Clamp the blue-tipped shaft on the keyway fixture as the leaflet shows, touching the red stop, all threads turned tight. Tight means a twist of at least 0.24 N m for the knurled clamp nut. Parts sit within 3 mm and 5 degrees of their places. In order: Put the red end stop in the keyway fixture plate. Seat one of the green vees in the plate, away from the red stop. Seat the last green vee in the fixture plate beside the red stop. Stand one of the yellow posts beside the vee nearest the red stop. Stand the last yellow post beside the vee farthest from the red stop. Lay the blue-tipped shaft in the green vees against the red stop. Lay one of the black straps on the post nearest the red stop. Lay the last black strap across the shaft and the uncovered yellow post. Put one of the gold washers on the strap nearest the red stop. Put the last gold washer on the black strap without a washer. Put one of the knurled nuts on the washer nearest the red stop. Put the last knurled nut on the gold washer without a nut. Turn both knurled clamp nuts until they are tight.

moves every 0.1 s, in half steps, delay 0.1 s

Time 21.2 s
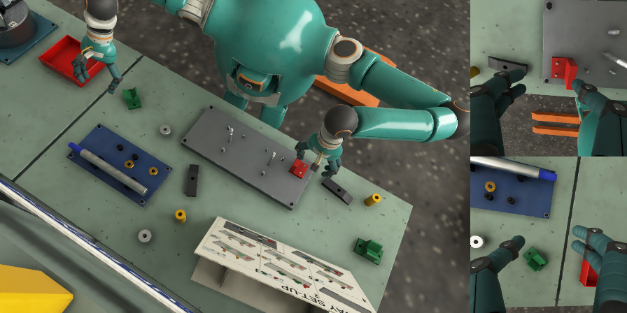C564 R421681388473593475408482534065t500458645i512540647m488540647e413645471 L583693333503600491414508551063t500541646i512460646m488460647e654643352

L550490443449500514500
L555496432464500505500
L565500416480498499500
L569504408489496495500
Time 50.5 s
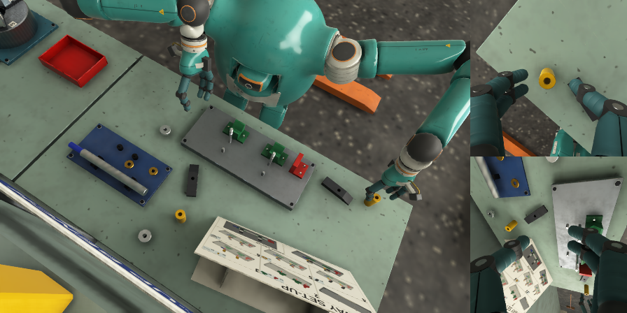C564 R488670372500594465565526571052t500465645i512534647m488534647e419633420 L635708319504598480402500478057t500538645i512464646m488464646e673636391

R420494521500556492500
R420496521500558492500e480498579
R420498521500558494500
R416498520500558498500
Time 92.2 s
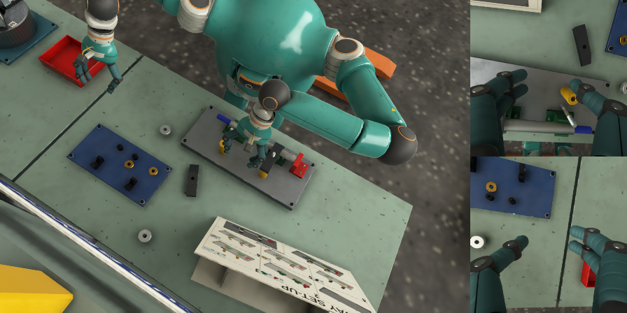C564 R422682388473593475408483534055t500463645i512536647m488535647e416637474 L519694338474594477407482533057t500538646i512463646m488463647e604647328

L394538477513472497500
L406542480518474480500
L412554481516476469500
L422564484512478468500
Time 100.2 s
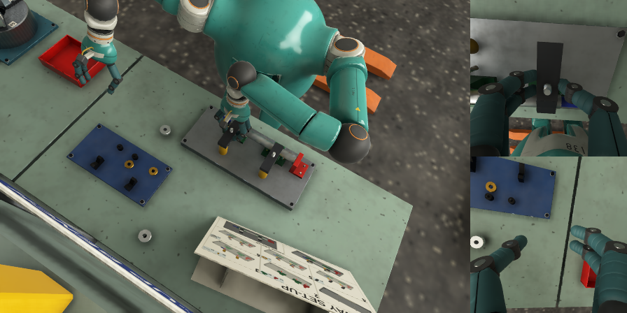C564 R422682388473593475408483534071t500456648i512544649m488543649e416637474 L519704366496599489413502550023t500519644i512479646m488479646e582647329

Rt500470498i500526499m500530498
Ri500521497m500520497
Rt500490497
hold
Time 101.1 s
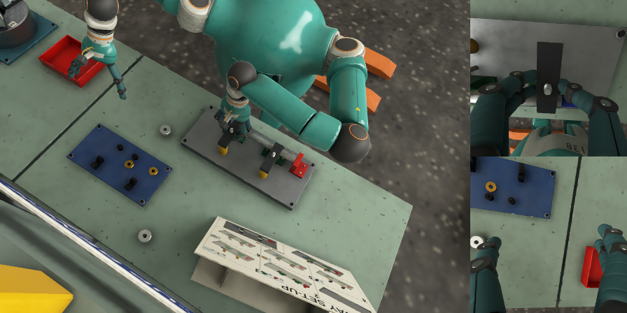C564 R422682388473593475408483534126t500424645i512574647m488573647e416637474 L519704366496599489413502550023t500519644i512479646m488479646e582647329

R519502476502500499500t500505500i500496500m500496500 L500500500t500477490i500521492m500521492
R538506450503498497500t500513500i500488500m500489500 Lt500492497i500507498m500507498
R554518425498496493500t500512500i500488500m500489500 Lt500501500i500499500m500499500
R564528413492496492500t500511500i500489500m500490500 L500496498t500502500i500498500m500498500
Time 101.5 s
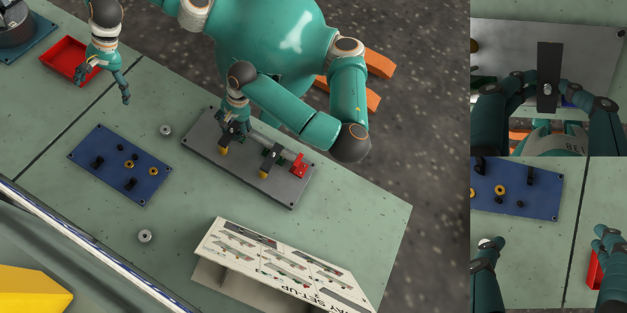C564 R429683379476594475407485532112t500435646i512564647m488564647e412639461 L519704366496599489413502550026t500521645i512478646m488478646e582647329

R569538408488496491500t500507500i500489500m500490500 L500472500t500502500i500497500m500497500
R571544409486494492500t500506500i500489500m500490500 L505442497t500503500i500496500m500496500
R571548411487494493500t500505500i500489500m500490500e497526406 L527420484497498503500t500513500i500488500m500488500
R568552414494494490500t500506500i500489499m500490500e505532400 L553414470494496507500
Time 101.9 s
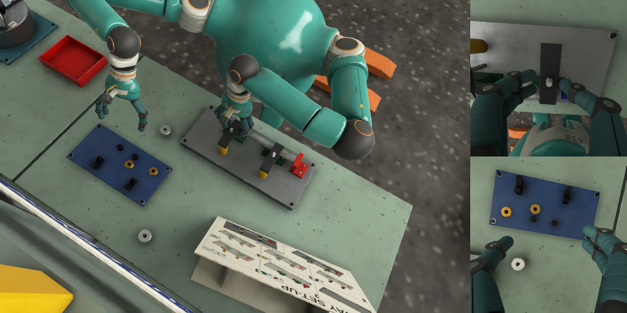C564 R444693359483593466405493530092t500443646i512551647m488552647e410645439 L521693364495599489413501549036t500526645i512473647m488473646e586641330

R560552418514496487500t500507500i500489495m500489497e517534385 L579426456490496514500t500510500i500491500
R552554425533496484500t500508500i500488490m500489493 L596444448487494519500
R549562430544496482500t500508499i500487485m500488487 L605458445484492523500
R542568441543498484500t500509495i500489488m500489486 L605466445484492521500e671500542
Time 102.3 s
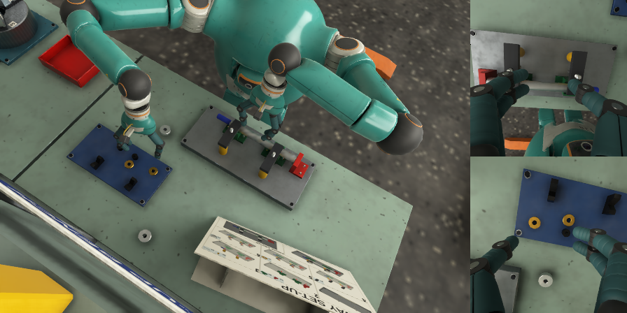C564 R456705343494599485404498526068t500452646i512535637m488538640e417653413 L540680354483596479411494546054t500536645i512464647m488465646e615636332

R529568460530498487500t500509492i500490493m500490490 L606472443487490509500e655500556
R514554479514498493500t500509490i500498498m500491496 L606474441491488496500t500501500e627500562
R504532493503500497500t500512488i500496500m500497499 L606480443492488490500e603506564
R500510498t500510491i500497500m500496500 L604482440493488488500e592502569
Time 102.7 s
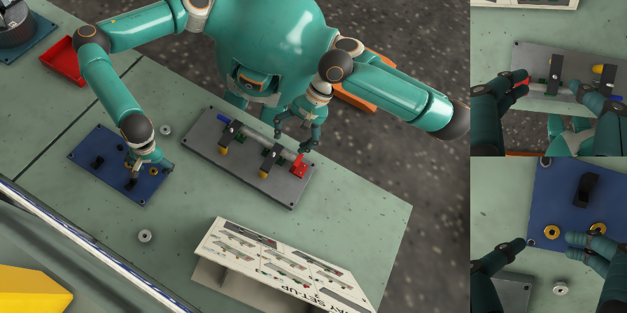C564 R461716338500600500403500525045t500465635i512528631m488527631e422659402 L563674342483594470408496539055t500536645i512464646m488465646e644637346

Rt500508495 L607488439496488484500
Rt500505499 L607494439496488483500
Rt500499503i500495498m500496498 L607500439496488483500t500500501
Rt500502500i500499500m500499500 L604506440496488484500
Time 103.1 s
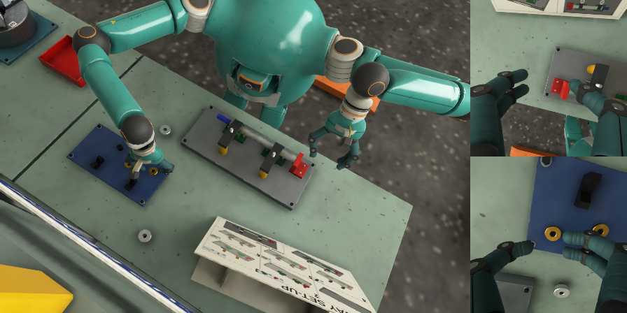C564 R461717338500600499403500526035t500472630i512524630m488524631e422659403 L587673329496594467405507531055t500537645i512464646m488465646e659638360

Ri500501500 L602518442497490489500
Ri500502501m500501501 L594532448495492495500
Rm500501500 L567540464
L538542481496498499500
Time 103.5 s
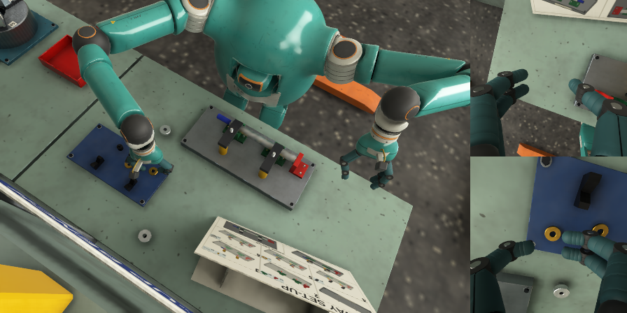C564 R461716338500600499403500526033t500474630i512524631m488524631e422659403 L607679318503593465404513525055t500537646i512464647m488465646e668637376

L512526493
L502510499
hold
hold
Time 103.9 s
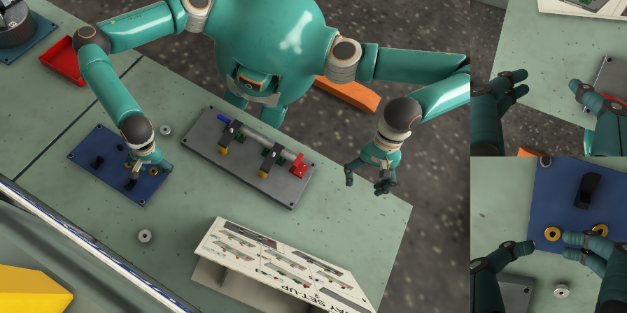C564 R461716338500600499403500526033t500474630i512524631m488524631e422659403 L608682317504593464404514525055t500537646i512464647m488465646e669636378

R496518507502500500500t500501500i500499500
R493538511m500499500
R494548509
R497544505
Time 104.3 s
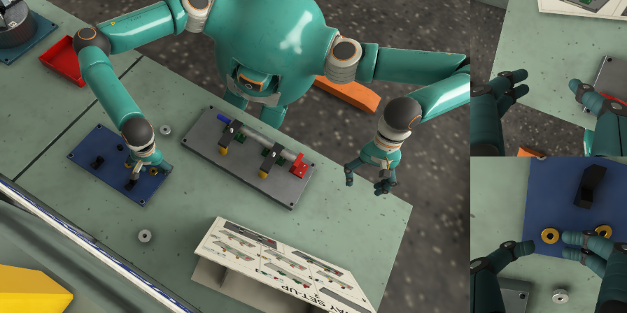C564 R460723339500600500403500526032t500475629i512524631m488524631e421662404 L608682317504593464404514525055t500537646i512464647m488465646e669636378

R500534502
R500522500
hold
R500506500
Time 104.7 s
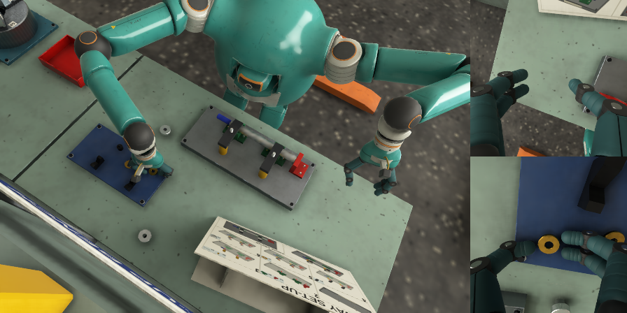C564 R460727339500600500403500526031t500475629i512523630m488523630e421665404 L608682317504593464404514525055t500537646i512464647m488465646e669636378

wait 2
Rt500504500i500495500m500496500
R500504500
R500502500m500496500
Rt500503501i500496501m500496501
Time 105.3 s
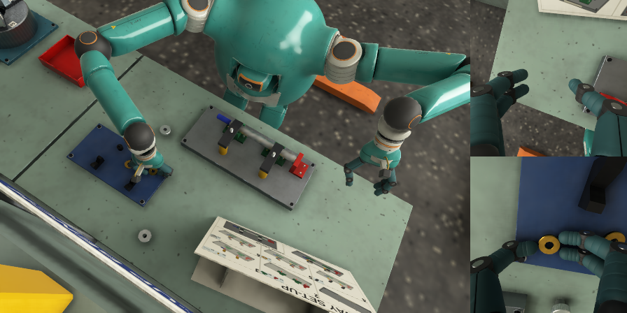C564 R460727339500600500403500525024t500479629i512519630m488520630e421665404 L608682317504593464404514525055t500537646i512464647m488465646e669636378

Ri500496501m500496501
Rt500503500i500496500m500496500
Rt500499500i500499500m500500499
Rt500501499i500499499m500499499
R500502500t500503497i500497498m500497498
Rt500505498
hold
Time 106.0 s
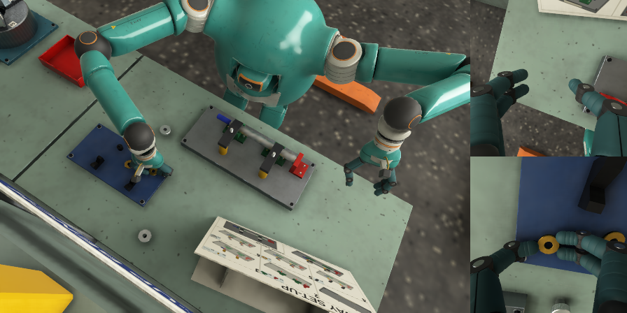C564 R460727339500600500403500526020t500480629i512517631m488518630e421665404 L608682317504593464404514525055t500537646i512464647m488465646e669636378

Ri500495499m500496499
hold
Ri500495498
hold
R500486500
R502458500
R518432503496496501500
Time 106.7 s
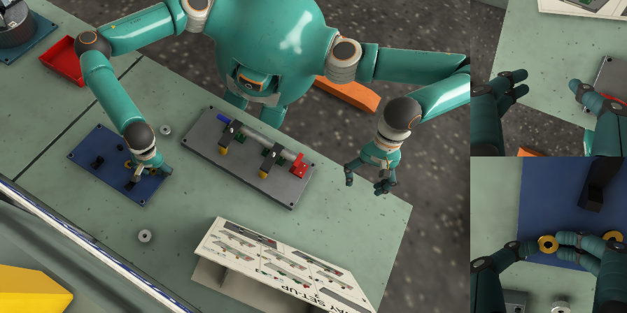C564 R460723339500600500403500526020t500480629i512516630m488517630e421663404 L608682317504593464404514525055t500537646i512464647m488465646e669636378

R548418506491490504500
R576420511480486505500
R592430513464484505500
R595444516456482503500
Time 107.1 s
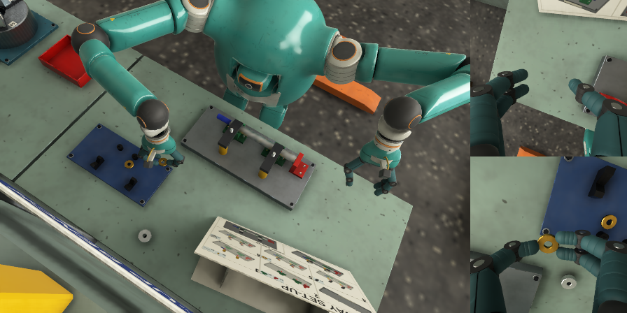C564 R474707341497599484401500517020t500480629i512516630m488517630e422656403 L608682317504593464404514525055t500537646i512464647m488465646e669636378

R595454516456480501500e505480495
R600458513465478499500e521480476
R606460513484478498500e536478456
R611462510497476495500 L500500498
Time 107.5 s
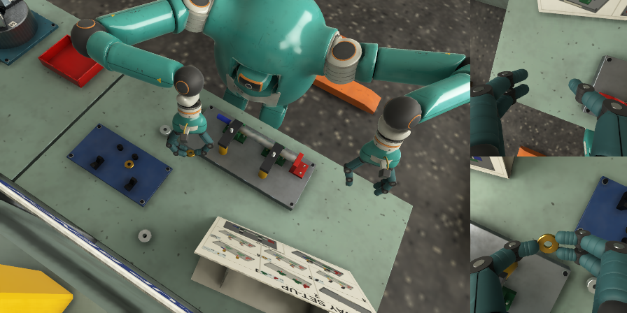C564 R495697344502592461400502501020t500480629i512516630m488517630e427652398 L608682317504593464404514525055t500537646i512464647m488465646e669636378

R613468511501476496500
R613472511507476498500
R613474511518476501500
R612480508531478506500
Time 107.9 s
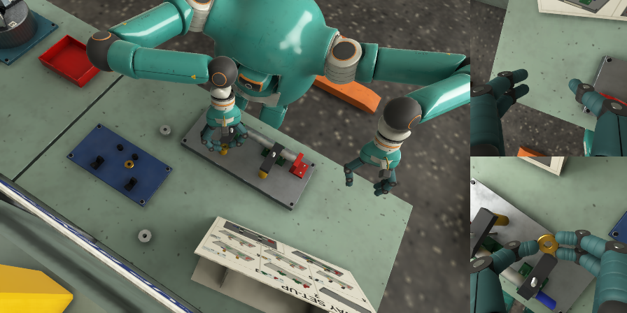C564 R520691347509594468401504483020t500480629i512516630m488517630e443648384 L608682317504593464404514525055t500537646i512464647m488465646e669636378

R610486508542480513500
R610498508541482517500
R609512510531484514500
R589526508518488509500
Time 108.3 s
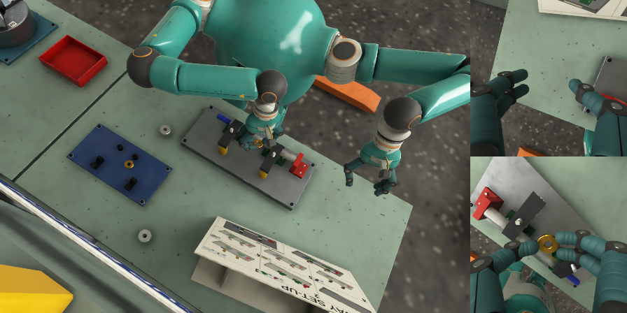C564 R543691349501600496404500471020t500480629i512516630m488517630e471645372 L608682317504593464404514525055t500537646i512464647m488465646e669636378

R556536506507492504500
R524532502
hold
R502504500
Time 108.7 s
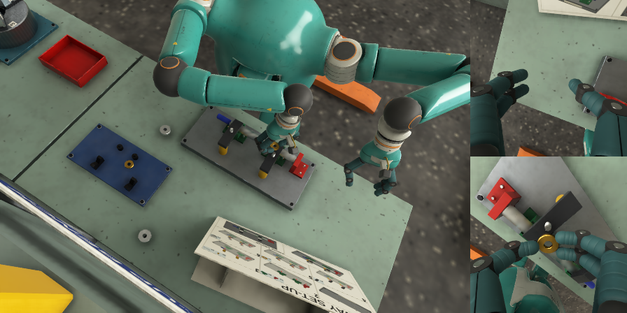C564 R551696350499600499405499467020t500480629i512516630m488517630e480648370 L608682317504593464404514525055t500537646i512464647m488465646e669636378

hold
R500500500
R499502498
R499504496
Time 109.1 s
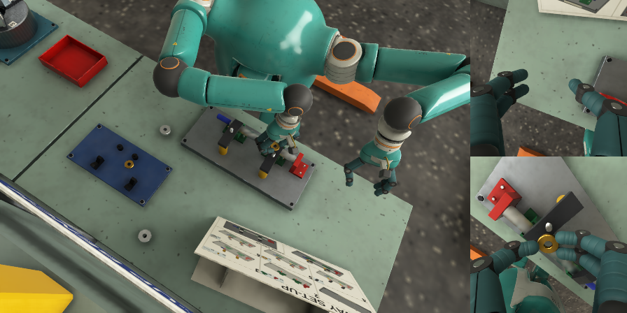C564 R551696350499600499405499468020t500480629i512516630m488517630e479648370 L608682317504593464404514525055t500537646i512464647m488465646e669636378

R502506492
R502506492
R502508492502500499500
R502508492
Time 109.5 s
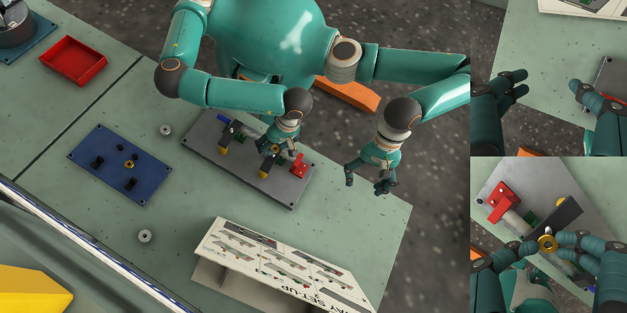C564 R551698349500600500405500468020t500480629i512516630m488517630e480649369 L608682317504593464404514525055t500537646i512464647m488465646e669636378

R502508492
R501508494e502496500
R501508496
R500508498
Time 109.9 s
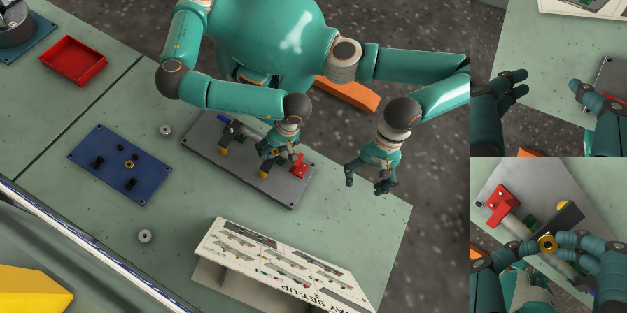C564 R552700347500600500405500468020t500480629i512516630m488517630e480649369 L608682317504593464404514525055t500537646i512464647m488465646e669636378

R500510500
R500510500
R500510500
R500512500
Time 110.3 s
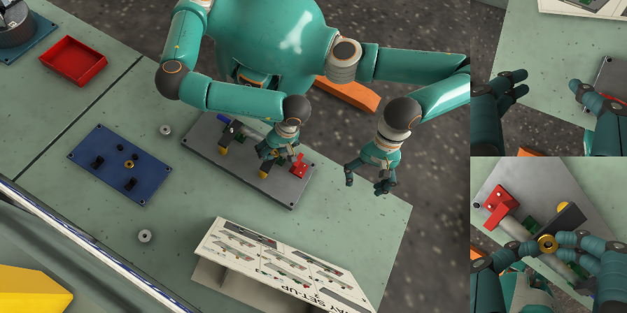C564 R552702347500600500405500468020t500480629i512516630m488517630e480650369 L608682317504593464404514525055t500537646i512464647m488465646e669636378

R500512500
R500510500
R500510500
R500510500
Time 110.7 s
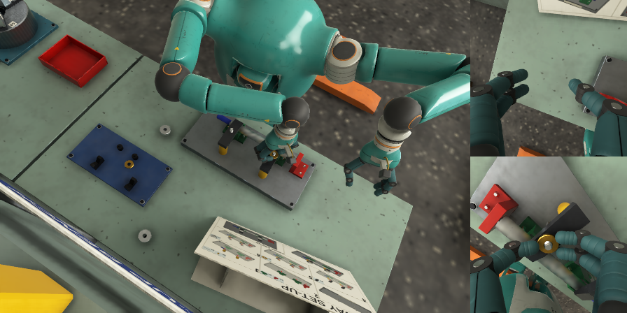C564 R552704347500600500405500468020t500480629i512516630m488517630e480652369 L608682317504593464404514525055t500537646i512464647m488465646e669636378

R500508500
hold
R500500500
hold
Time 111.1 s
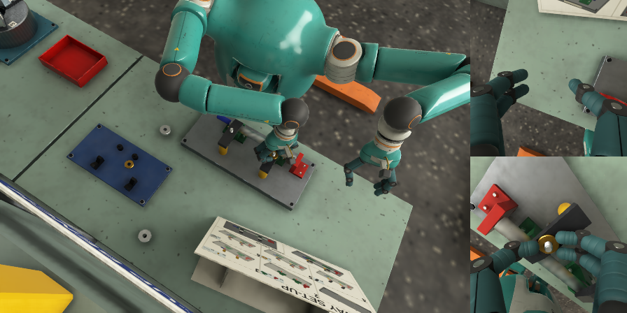C564 R552705347500600500405500468020t500480629i512516631m488517631e480652369 L608682317504593464404514525055t500537646i512464647m488465646e669636378

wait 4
Rt500503499i500497499m500497499
Rt500501500i500499500m500499500
Rt500499500i500501500m500501500
Rt500497500i500503500m500503500
Rt500496500i500504500m500504500
Rt500494500i500507500m500506500
Rt500496500i500507500m500506500
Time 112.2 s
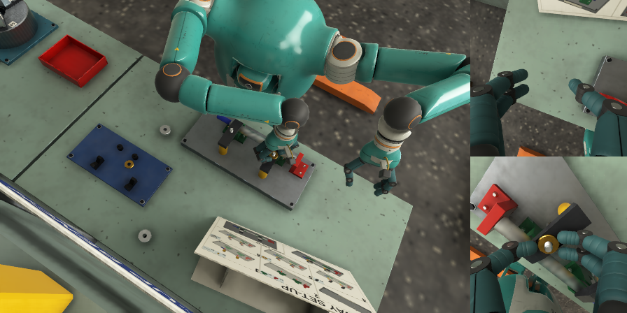C564 R552705347500600500405500468028t500476629i512520631m488521631e480652369 L608682317504593464404514525055t500537646i512464647m488465646e669636378

Ri500505500m500504500
hold
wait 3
R500490500
R500464500
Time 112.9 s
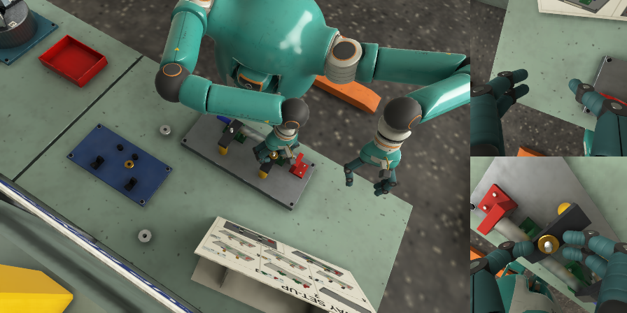C564 R552705347500600500405500468035t500473629i512525631m488525631e480652369 L608682317504593464404514525055t500537646i512464647m488465646e669636378

R487438501
R455428499497506497500
R422436498491510496500
R393460499482514491500
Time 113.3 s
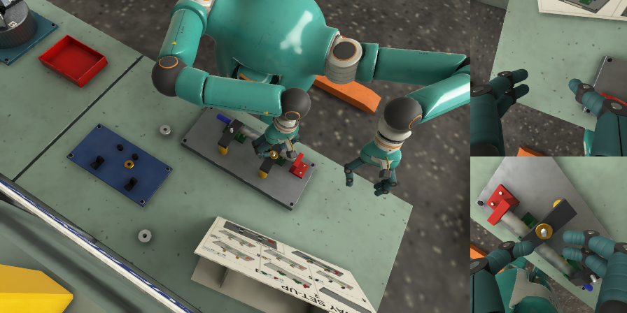C564 R546692347502600498405501470035t500473629i512525631m488525631e471645372 L608682317504593464404514525055t500537646i512464647m488465646e669636378

R382484501470516488500
R378498501458518487500
R380506502455520489500e363510582
R380510502469520494500
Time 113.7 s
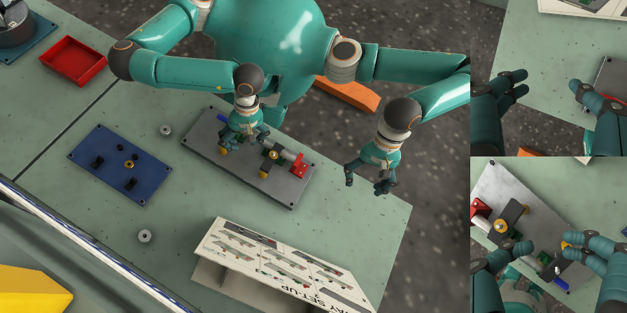C564 R521688346509596473402504481035t500473629i512525631m488525631e441647385 L608682317504593464404514525055t500537646i512464647m488465646e669636378

R380516500485522500500
R379520496495524505500
R381522496499524506500
R381524496501524504500
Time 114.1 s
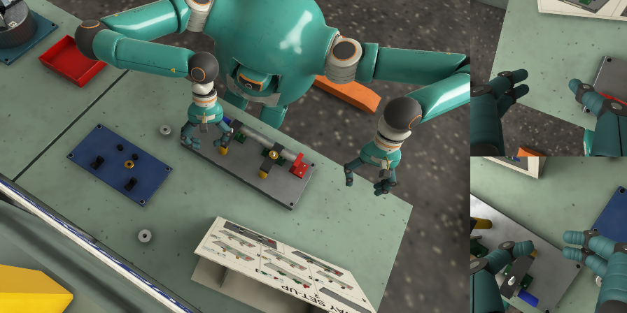C564 R495692345503592461400502498035t500473629i512525631m488525631e424650402 L608682317504593464404514525055t500537646i512464647m488465646e669636378

R381528496507524504500e455504569
R386530495520522503500
R390532492535520499500
R391540490543518493500
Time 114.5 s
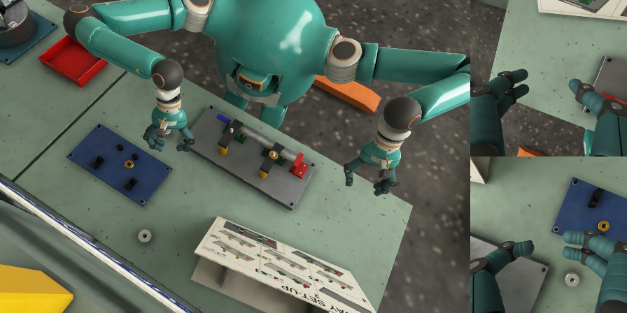C564 R470698345496595470401500514035t500473629i512525631m488525631e417651413 L608682317504593464404514525055t500537646i512464647m488465646e669636378

R388546492544518491500
R392556495533516492500
R410560495520512495500
R440558499509510498500
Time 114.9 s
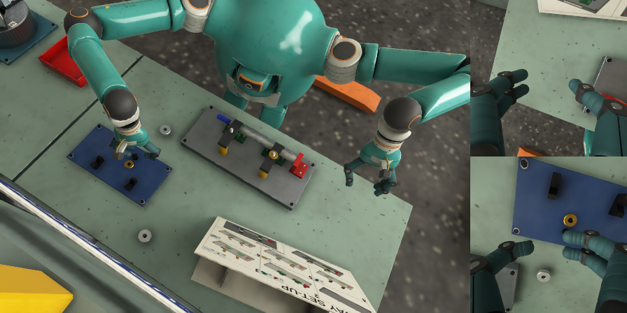C564 R447709344500600498404501526035t500473629i512525631m488525631e416657413 L608682317504593464404514525055t500537646i512464647m488465646e669636378

R469546498
R488524499500502502500
hold
hold
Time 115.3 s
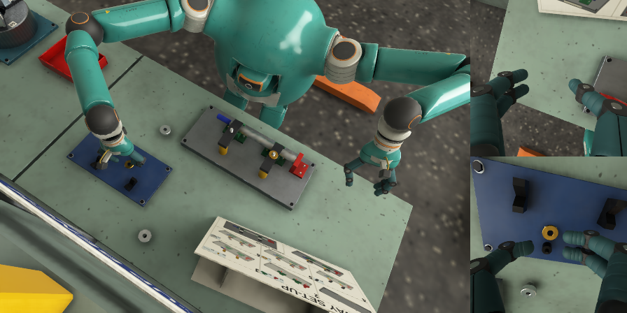C564 R440716343500600500405500530035t500473629i512525631m488525631e415659414 L608682317504593464404514525055t500537646i512464647m488465646e669636378

hold
hold
R501520504t500502501i500498500m500499500
R500538506e496508507
R499548506t500502500
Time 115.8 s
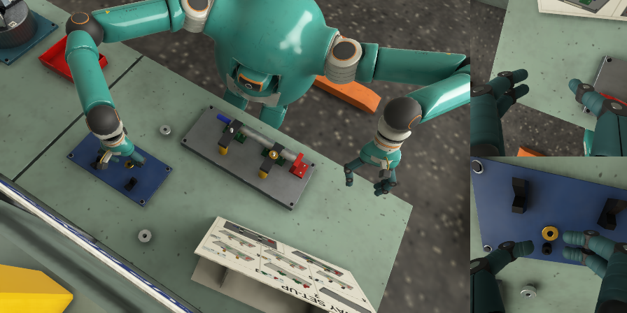C564 R441719344500600500405500530033t500474630i512524631m488525631e415661415 L608682317504593464404514525055t500537646i512464647m488465646e669636378

R500542502
R501532502
R502520500
R500510500
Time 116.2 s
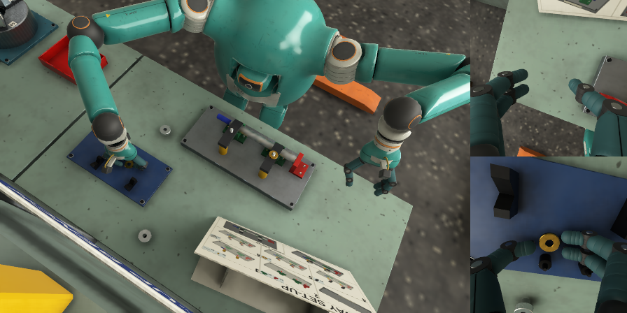C564 R440727345500600500405500530031t500475629i512523631m488524631e415663415 L608682317504593464404514525055t500537646i512464647m488465646e669637378

hold
Ri500501500
hold
Rt500503500i500496500m500496500
R500504500t500504501
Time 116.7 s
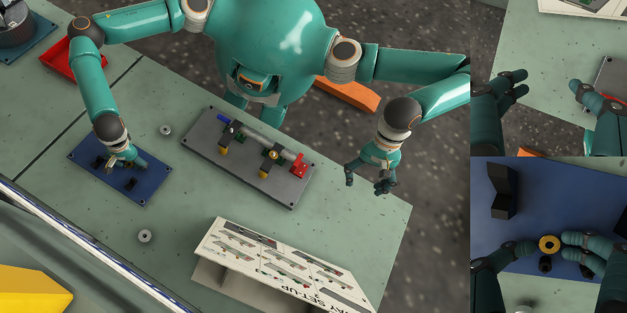C564 R440727345500600500405500530030t500476629i512523630m488523630e415663415 L608682317504593464404514525055t500537646i512464647m488465646e669637378

R500502500m500496501
Rt500503501i500496501m500496501
Rt500502500i500496500m500496500
Rt500503500i500495500m500495500
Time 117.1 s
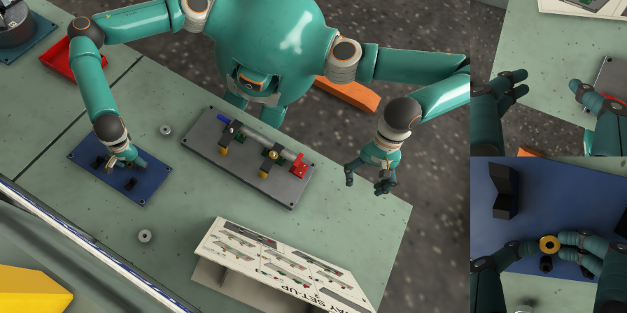C564 R441727345500600500405500530021t500480630i512518631m488518631e415663415 L608682317504593464404514525055t500537646i512464647m488465646e669637378

Rt500499500i500499500m500499500
Rt500501499i500499499m500499499
Rt500503497i500497498m500498498
Rt500505497m500497498
Rt500504498m500497499
Rt500505499i500496499m500496499
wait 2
R502470500
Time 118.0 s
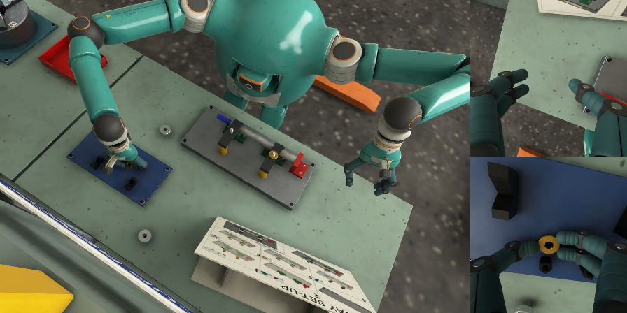C564 R441727345500600500405500530020t500480629i512517630m488518630e415663415 L608682317504593464404514525055t500537646i512464647m488465646e669637378

R507438504498496501500
R534414511488486505500
R564412523481476510500
R577424528467472514500
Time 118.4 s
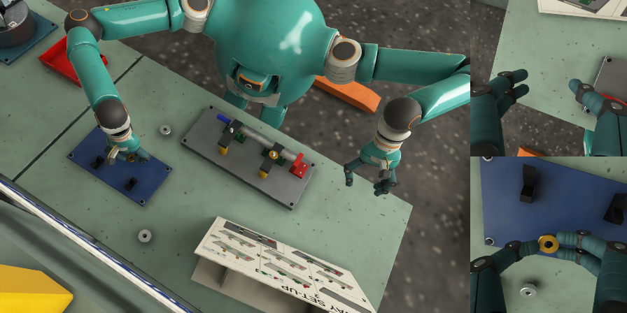C564 R448712347497600492402498520020t500480630i512517631m488518630e414657418 L608682317504593464404514525055t500537646i512464647m488465646e669637378

R583440530459470516500
R589450531463466515500e497470518
R597452531474462512500
R604456531488458507500
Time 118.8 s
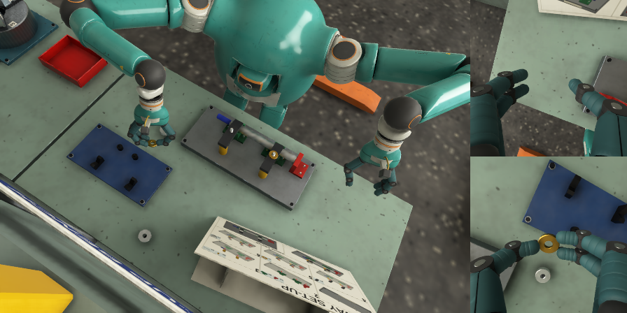C564 R467699353491593465401490497020t500480630i512517631m488518630e414650421 L608682317504593464404514525055t500537646i512464647m488465646e669636378

R609462532499456504500
R613464533508456502500
R611470533516456502500
R604476529532460502500
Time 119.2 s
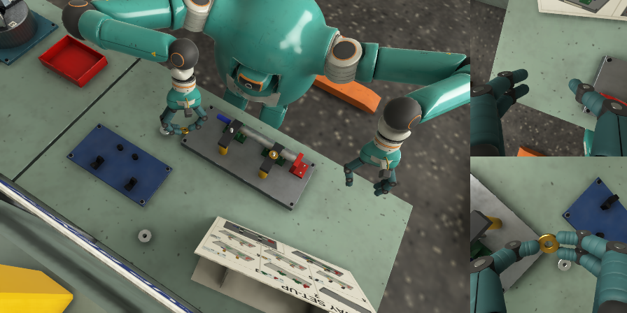C564 R491692360500594467407488465020t500480630i512517631m488518630e421647407 L608682317504593464404514525055t500537646i512464647m488465646e669636378

R597486523545466503500e581480403
R603500525545470503500e586488407
R603514526534472505500
R577530522520478503500
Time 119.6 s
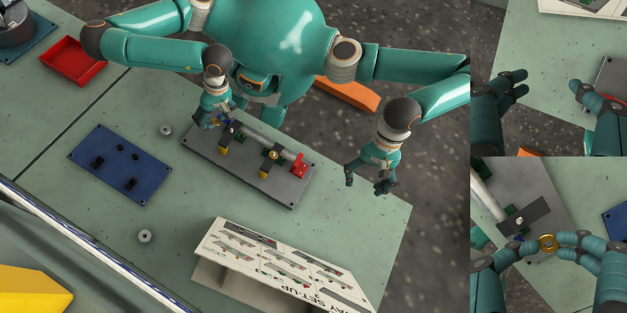C564 R512691367501600496418499442020t500480630i512517631m488518630e440644387 L608682317504593464404514525055t500537646i512464647m488465646e669636378

R542538513508486500500
R515530506
hold
hold
